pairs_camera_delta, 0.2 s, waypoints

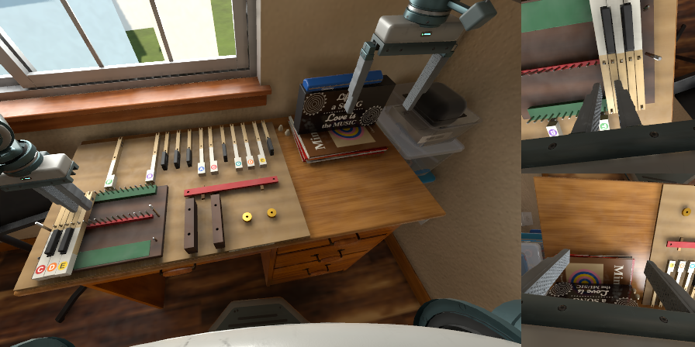R 269 -155 491, 0 61 79, -100 6 -5, 128. L -471 83 566, 0 61 79, -98 15 -11, 22. Base. Camera 576, 0 -61 -79

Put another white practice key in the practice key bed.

R: position x=+0 y=+0 z=+0 | L: position x=+0 y=+0 z=+0 rotation rx=+0.0 ry=+0.0 rz=+0.0 grip=+5 | base forward=+0 left=+0 turn_left=+0.0
